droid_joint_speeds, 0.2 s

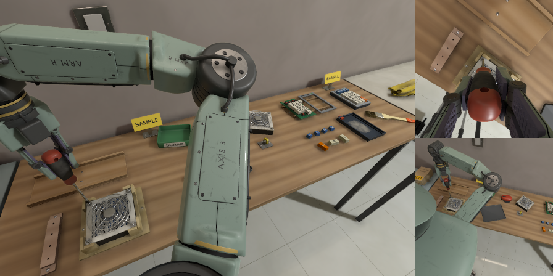R joints 34 114 -71 110 -61 98 43, 593 192 201, -1 1 -100, 63 -78 -1, 31. Torso joints 605. Base. Head -20 44. Camera 233 -28 539, 68 -25 -70, -34 -94 0

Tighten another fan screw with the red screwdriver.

[-0.01, -0.04, 0.02, 0.01, -0.04, 0.04, 0.92, 0.82, 0.000, 0.000, 0.000, 0.00, 0.00, 0.00]
